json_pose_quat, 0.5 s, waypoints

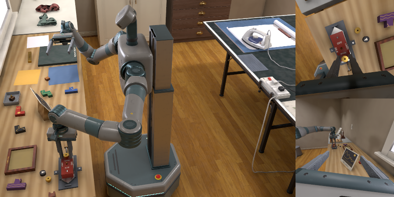R 489 -197 1082, 23 95 -23, 96 -26 -11, 128. L 458 494 868, 0 -1 -100, 99 -16 0, 35. Base. Camera 281 1664 2016, -15 -80 -58, -98 18 1
{"right": {"position": [0.489, -0.197, 1.082], "rotation": [0.413, -0.642, -0.448, -0.465], "gripper": 0.128}, "left": {"position": [0.458, 0.494, 0.868], "rotation": [0.003, 0.763, 0.646, -0.001], "gripper": 0.035}, "base": [0.000, 0.000, 0.000]}

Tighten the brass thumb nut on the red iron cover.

{"right": {"rotation": [0.413, -0.642, -0.448, -0.466]}, "left": {"position": [0.459, 0.494, 0.869], "rotation": [0.003, 0.855, 0.519, -0.002], "gripper": 0.015}}
